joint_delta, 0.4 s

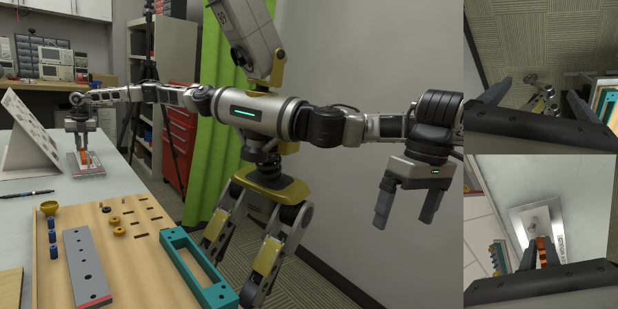R joints 52 88 -63 55 -85 80 -109, 302 -694 56, 0 0 -100, -97 25 0, 17. L joints 81 128 -64 133 -73 100 -113, 169 450 206, 0 0 -100, 86 -51 0, 110. Torso joints 310. Base. Camera 743 481 441, -74 -60 -30, -65 75 11

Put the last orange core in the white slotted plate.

R491495494495508485497491 B500500500
